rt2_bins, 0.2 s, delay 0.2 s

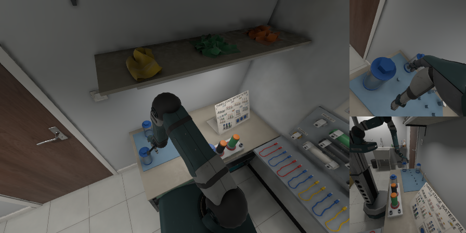R 519 229 200, 0 1 -100, 91 41 0, 96, tips 15 -10 124, 23 103 125, 7 103 125. Base. Head -10 49. Camera 17 160 1077, 65 -11 -75, -17 -98 0

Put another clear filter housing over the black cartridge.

0 125 142 123 127 128 135 0 128 128 128 128 128 128 128 128 128 128 128 128 128 128
